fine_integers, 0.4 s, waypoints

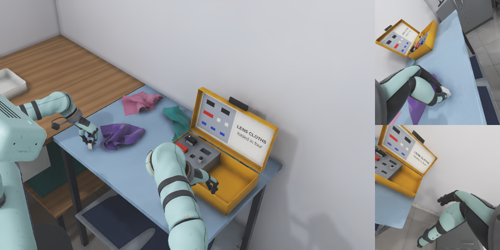R 515 -57 1083, 0 0 -100, 100 0 0, 81, tips 13 -10 103, 18 89 104, 3 90 105. L 359 505 838, 0 0 -100, -85 52 0, 4, tips 13 -27 104, 14 -50 106, 6 -37 54. Base. Camera 159 -637 1910, 36 66 -65, 90 -44 6
51548,-5744,108314,-22207,-22214,52,8060,1259,-1032,10330,1784,8896,10429,338,8961,10529,35904,50504,83816,15363,-27369,28,375,1301,-2683,10411,1430,-4977,10551,560,-3658,5412,0,0,0

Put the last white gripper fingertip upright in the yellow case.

51551,-5755,108308,-22207,-22215,27,8060,1258,-1031,10331,1784,8896,10429,337,8961,10529,35949,50492,88743,17007,-26364,23,0,1481,-4218,9874,1619,-3348,9918,560,-3757,5300,0,0,0
